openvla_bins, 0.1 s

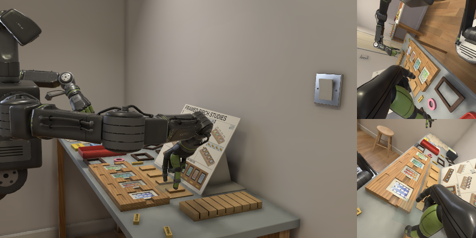R -26 196 1137, -13 99 9, -44 -14 89, 41, tips 15 8 125, 15 85 126, 6 43 69, -10 41 61, -22 40 55. L -396 27 1561, 38 87 31, -35 -17 92, 64, tips 15 7 124, 15 -100 125, 6 -44 75, -10 -40 66, -22 -39 59. Base. Camera 461, 3 -99 -16

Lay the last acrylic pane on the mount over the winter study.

117 131 133 121 127 140 68 128 128 128 128 128 128 128 128 128 128 128 128 128 128 128 128 128 128 128 128 128 169 128 128 128 128 128 128 128 128 128 128 128 128 128 128 128 128 128 128
